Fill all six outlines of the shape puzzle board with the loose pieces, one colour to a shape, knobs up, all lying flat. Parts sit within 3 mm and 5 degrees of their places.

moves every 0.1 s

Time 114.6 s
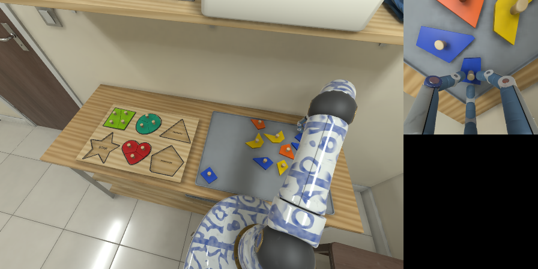C555 R624681378500600500493500600024t500480646i517510646m483510646e576583323

R499513500t500504500i496498500m504498500
hold
Rt500504500m504498500
Rt500504500i496498500m504498500
Rt500504500m504498500
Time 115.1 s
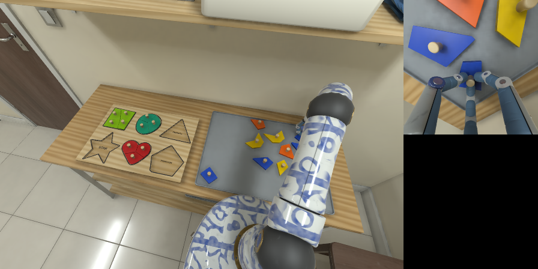C555 R624685378500600500493500600014t500485646i513508646m488507646e576585324

Rt500504500i496498500m504498500
Rt500499500i499500500m501500500
Rt500503498i496498497m504497497
Rt500506497i492495495m508495495
R500498500t500509496i490494494m511494494
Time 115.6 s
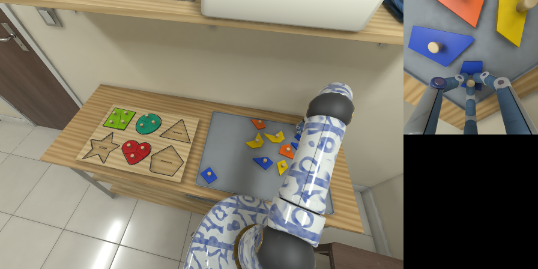C555 R624684378500600500493500600009t500488646i511506646m489506646e576584324

R500487500
R499476499
R491470498500497500500
R480471496500493500500
R463480492500487500500
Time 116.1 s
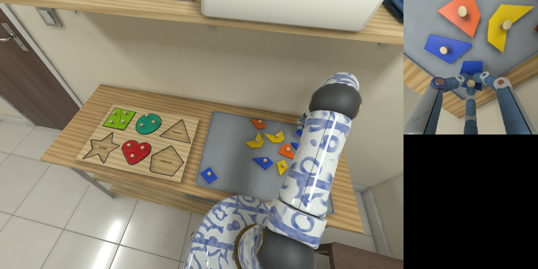C555 R620673377500600501488499599008t500488646i511506646m490506646e572575321

R450491489500483500500
R441498487499480500500
R439500487499479501500
R438500487499479501500
R438499487499479500500e470479489
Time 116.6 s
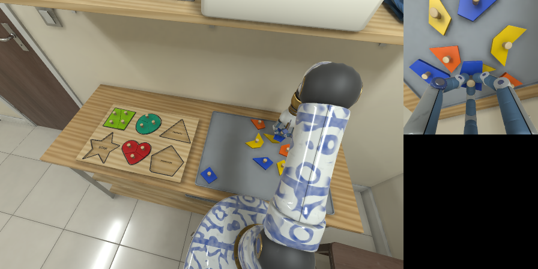C555 R590671371500600501454499589008t500488646i511506646m490506646e557559315

R438499486499478500500e470481488
R438500486499478501500e474484488
R438500487500479501500
R439499487500479500500
R438499487499479500500
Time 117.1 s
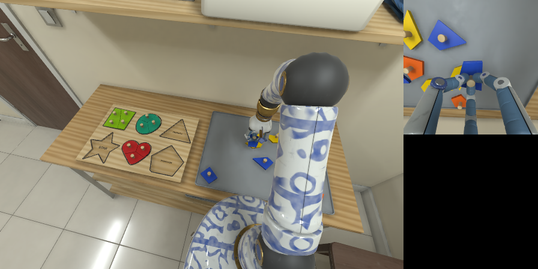C555 R553671363501600501421500561008t500488646i511506646m490506646e542550308

R438500487499479501500
R438500487499479501500
R439500487499478501500
R438499487500478500500
R438500487500479500500
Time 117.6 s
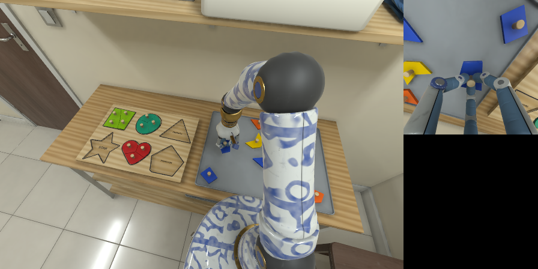C555 R523671356501600500404500529008t500488646i511506646m490506646e530547303

R439500487500479501500
R439500487500479501500e474503495
R438500487500479501500
R437500487500478500500
R439499488500478500500
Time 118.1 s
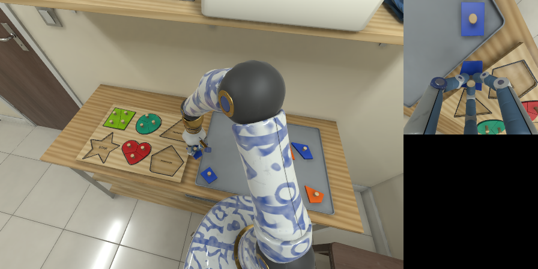C555 R490671349501600500401501490008t500488646i511506646m490506646e516548301

R440500488500479501500
R449503489500483501500
R460507491500487501500
R476512495500492501500
R489516498500496500500
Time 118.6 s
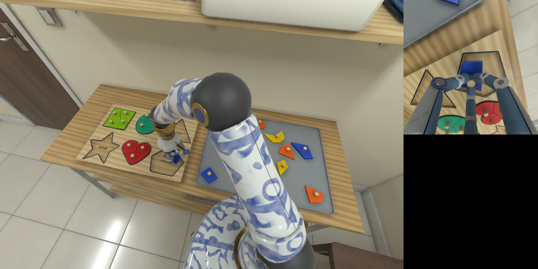C555 R465675344500600500408500461008t500488646i511506646m490506646e506554302

R498512500
R500504500
R501500500500500501500
R500499500
hold
hold
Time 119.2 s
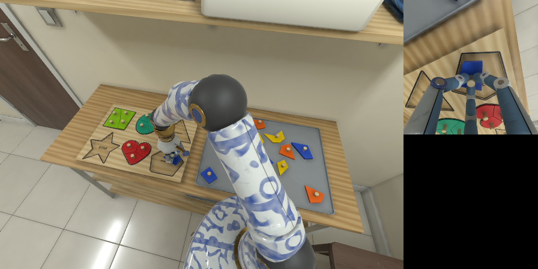C555 R465677344500600500408500461008t500488646i511506646m490506646e505556303

hold
R503505498
R506509496
R505511497
R502509499
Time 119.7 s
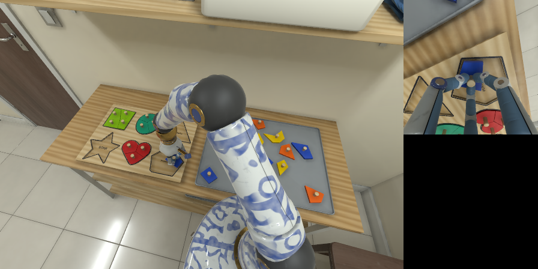C555 R466680343500600500408500461008t500488646i511506646m490506646e504557304

R501506500
R502503500
R502502500
R502503500
Rm510493494
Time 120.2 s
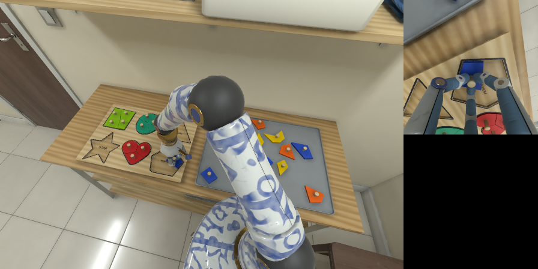C555 R467682343500600500408500461008t500489645i511507646m490507647e504558305

hold
hold
R501501500500499500500
R501501500500498500500
R501502500500497500500
R501502501
